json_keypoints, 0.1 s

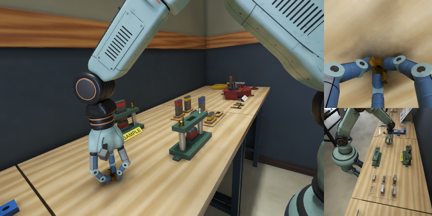R 446 208 864, -1 1 -100, 91 41 0, 13, tips 0 -15 145, 13 9 145, -12 7 145. Base. Camera 81 411 1160, 60 -75 -28, -79 -61 -9
{"arm": {"points": [446.4, 207.1, 983.9, 430.6, 200.8, 864.0, 460.8, 214.6, 863.9], "thumb": [0.0, -14.6, 145.5], "index": [13.2, 8.9, 144.9], "middle": [-11.6, 6.5, 144.5]}, "base": [0.0, 0.0, 0.000]}

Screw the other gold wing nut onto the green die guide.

{"arm": {"points": [443.9, 197.4, 1006.9, 434.1, 193.8, 887.0, 452.3, 202.1, 886.9], "thumb": [0.0, 2.9, 136.3], "index": [-7.9, -4.5, 131.1], "middle": [7.6, -4.4, 132.3]}, "base": [0.1, 0.1, 0.000]}
